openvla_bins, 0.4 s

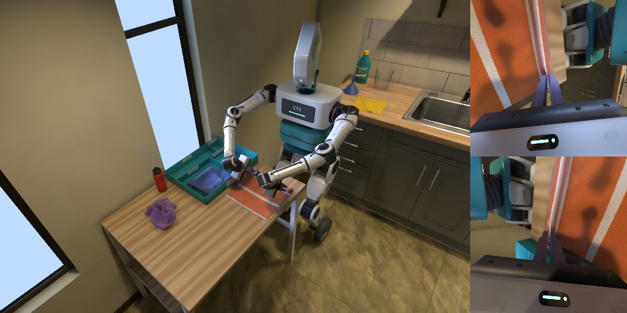R 103 91 1634, 50 23 83, -43 90 1, 8. L 261 168 1520, 49 22 84, 43 -90 -1, 9. Base. Camera 1132, -7 -78 -62

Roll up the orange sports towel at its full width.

121 142 126 129 128 125 8 119 142 127 129 129 127 12 128 128 128
